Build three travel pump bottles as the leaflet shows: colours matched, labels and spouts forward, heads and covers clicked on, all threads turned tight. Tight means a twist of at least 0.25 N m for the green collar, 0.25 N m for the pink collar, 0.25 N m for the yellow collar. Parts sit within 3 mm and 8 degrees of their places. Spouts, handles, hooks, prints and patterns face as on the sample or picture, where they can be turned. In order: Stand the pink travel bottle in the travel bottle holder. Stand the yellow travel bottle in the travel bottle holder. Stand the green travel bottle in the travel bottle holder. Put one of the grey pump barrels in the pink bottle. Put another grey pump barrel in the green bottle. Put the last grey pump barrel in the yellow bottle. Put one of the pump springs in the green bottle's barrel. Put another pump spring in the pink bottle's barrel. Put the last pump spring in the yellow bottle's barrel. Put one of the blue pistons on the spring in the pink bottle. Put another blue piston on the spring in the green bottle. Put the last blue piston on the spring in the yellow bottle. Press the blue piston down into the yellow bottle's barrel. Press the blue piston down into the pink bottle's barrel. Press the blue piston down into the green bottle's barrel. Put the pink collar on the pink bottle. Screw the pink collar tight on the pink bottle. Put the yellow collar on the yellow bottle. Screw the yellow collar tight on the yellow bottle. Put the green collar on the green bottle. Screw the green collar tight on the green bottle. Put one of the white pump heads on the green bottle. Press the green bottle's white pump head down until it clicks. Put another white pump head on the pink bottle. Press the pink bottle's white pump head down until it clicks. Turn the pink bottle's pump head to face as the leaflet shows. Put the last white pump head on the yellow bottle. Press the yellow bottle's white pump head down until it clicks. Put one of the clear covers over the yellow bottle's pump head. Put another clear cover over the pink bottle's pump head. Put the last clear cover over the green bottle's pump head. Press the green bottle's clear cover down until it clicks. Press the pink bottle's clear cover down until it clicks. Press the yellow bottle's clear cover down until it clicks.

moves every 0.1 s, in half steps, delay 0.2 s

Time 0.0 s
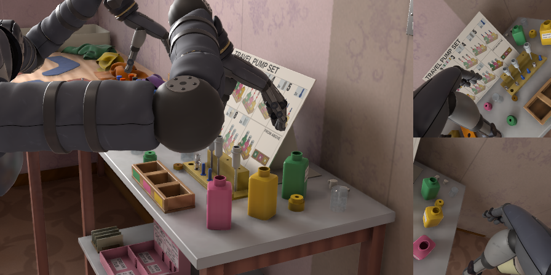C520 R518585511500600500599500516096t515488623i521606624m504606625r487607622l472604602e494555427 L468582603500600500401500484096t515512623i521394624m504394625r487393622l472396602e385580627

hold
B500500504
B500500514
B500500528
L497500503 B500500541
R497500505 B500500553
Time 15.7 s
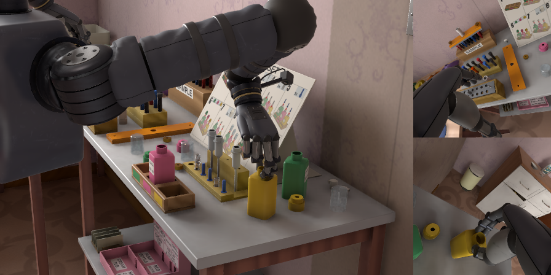C520 R530620541501600498532498405022t515527624i524563626m507564625r490540566l478539559e533538498 L408582647500600500427500431096t515512623i521394624m504394625r487393622l472396602e326580621

Rt500505499i500496499m500499499
Rt501514497i499494498m499497498r500500498l501500498
Rt502521494i498490497m499494497r500500497
Rt502521493m499492496r500500497l501500497
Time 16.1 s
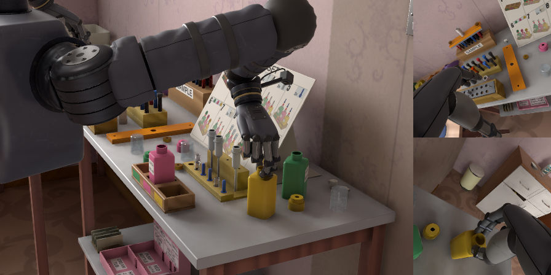C520 R530620541501600498532498405020t515527625i524561626m507562625r490540566l478539559e533538498 L408582647500600500427500431096t515512623i521394624m504394625r487393622l472396602e326580621

R496492501500498500500i498488496m500490496r500500497
R492478502500494500500i498487496r500500497l501500498e494482501
R473466507500482500500r500500497l500500498e490470502
R441460513500464500500t503520494r500500497l500500498
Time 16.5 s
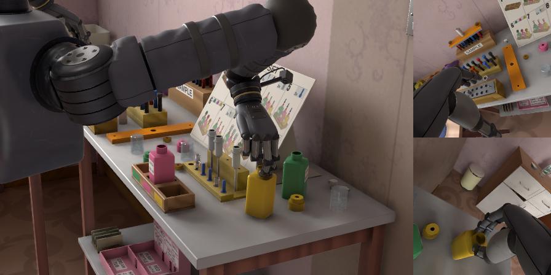C520 R530619542501600498533498406017t514529624i524561626m506562625r490540562l479539556e532537498 L408582647500600500427500431096t515512623i521394624m504394625r487393622l472396602e326580621

R418462519500450500500
R406466520500442500500r500501497l500501498
R400472521500438502500
R399478523499436502500
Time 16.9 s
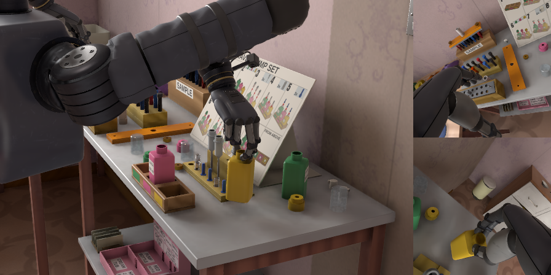C520 R517611545502600499559498419017t515528624i524560626m506561625r490540559l479539554e529531500 L408582647500600500427500431096t515512623i521394624m504394625r487393622l472396602e326580621

R399484523498436500500r500501499l500501499e461472559
R401488523500436500500
R412498518500444500500
R433510513500458502500r499501499l500501499
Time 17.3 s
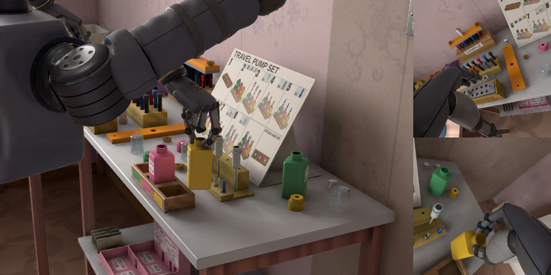C520 R495607549502600499590498456017t515528624i524560626m506561625r490541557l478541552e522525511 L408582647500600500427500431096t515512623i521394624m504394625r487393622l472396602e326580621

R461514508500474502500
hold
R498502500
hold
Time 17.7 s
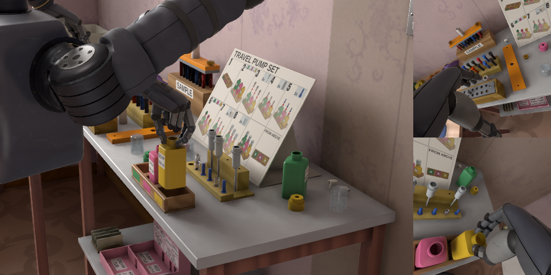C520 R482608552502600500598498482017t515528624i524560626m506561625r490542556l478542551e516524521 L408582647500600500427500431096t515512623i521394624m504394625r487393622l472396602e326580621

hold
R504512499502504500500
R506526499506506499500
R504532499
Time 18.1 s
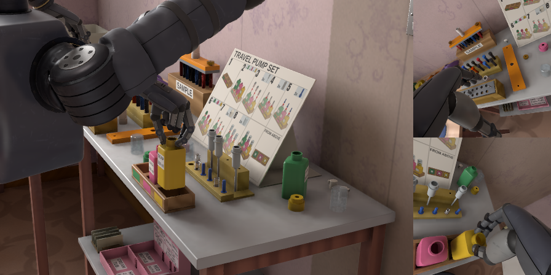C520 R482609552502600500598498481017t515528624i524560626m506561625r490542556l478542551e516524522 L408582647500600500427500431096t515512623i521394624m504394625r487393622l472396602e326580621

R500534498502502500500
R500534500
R500530500
R500518500
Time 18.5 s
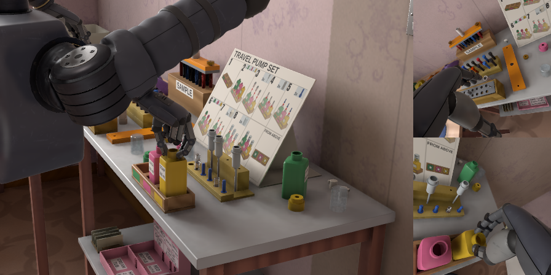C520 R483616552503600502598498478017t515528624i524560626m506561625r490542556l478542551e516528524 L408582647500600500427500431096t515512623i521394624m504394625r487393622l472396602e326580621

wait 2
Rt503516496i498491497m500494498r500501500
Rt501505499i499497499m500498499
Rt500499500i500501500m500501500r500499500
Rt500498500i500502500m500502500r500499500
Rt500497500i500503500m500503500
Rt500496500i500504500m500504500
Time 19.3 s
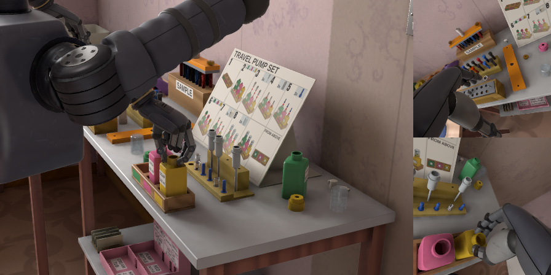C520 R483619552503600503598498478020t514526624i524561626m507562625r490542556l478542551e516531526 L408582647500600500427500431096t515512623i521394624m504394625r487393622l472396602e326580621

Rt500491500i500512499m500509500r500499502l500498503
Rt501491500m500508500r500499506l500499503
Rt501497500i500507500r500499505l501498506
Rt500502500i500501500l501500503
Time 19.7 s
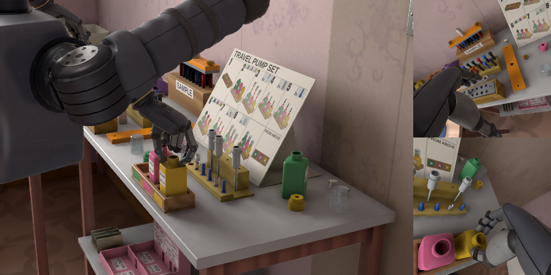C520 R483619552503600503598498478035t514520624i524570625m507570625r490541557l478541552e516531526 L408582647500600500427500431096t515512623i521394624m504394625r487393622l472396602e326580621

R500496498t500503500r500500502l500500503
R502480500r500500502l500500502
R508462500500498500500r500500502
R536460505500486498500r500500502
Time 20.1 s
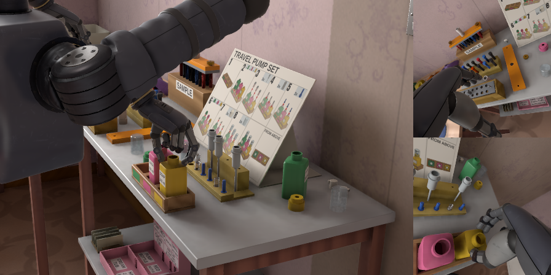C520 R483618552503600502598498478038t515520624i524573625m507573625r490540562l478540557e516531526 L408582647500600500427500431096t515512623i521394624m504394625r487393622l472396602e326580621

R569468512498474499500r500500502l501500501e531472428
R592480514498468500500r500500502e539480410
R599490516498464500500l500499501
R599498516500462500500l500499501
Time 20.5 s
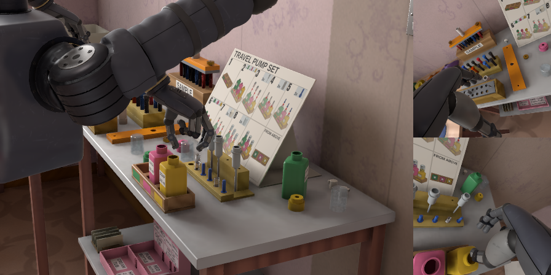C520 R493611554503600502600497491038t515520624i524573625m507573625r490540565l479540559e520525516 L408582647500600500427500431096t515512623i521394624m504394625r487393622l472396602e326580621

R599500516500462500500
R599502516500464498500
R599504518500464498500e525528418
R599506518500464500500e524542422
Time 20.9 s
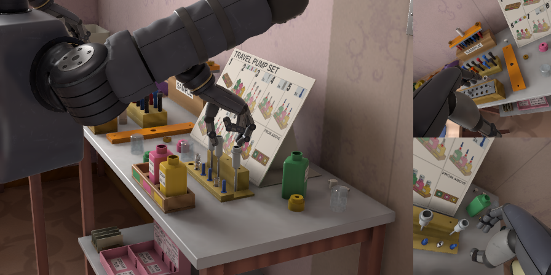C520 R514610557501600501598498519038t515520624i524573625m507573625r490540566l479539560e529526495 L408582647500600500427500431096t515512623i521394624m504394625r487393622l472396602e326580621

R601508518500464500500e523552426
R599510516500464500500e517552438
R595512515500464500500
R576512514501472498500
